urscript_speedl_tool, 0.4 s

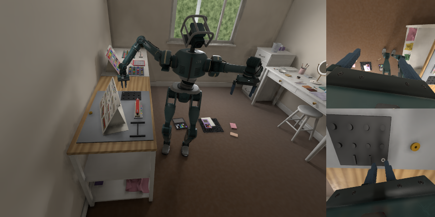R -339 811 1461, -1 100 1, -93 -1 -37, 22. L 542 505 912, 0 100 0, -99 0 13, 110. Base. Camera 906, 4 59 81, 100 -7 0

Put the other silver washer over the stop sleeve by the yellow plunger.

speedl(in_tool([-0.043, 0.013, 0.100, 0.00, 0.01, 0.00]), a=5) # right
rq_move(203) # right
speedl(in_tool([0.000, 0.000, 0.000, 0.00, 0.00, 0.00]), a=5) # left
rq_move(0) # left
set_base([0.000, 0.000, 0.000])
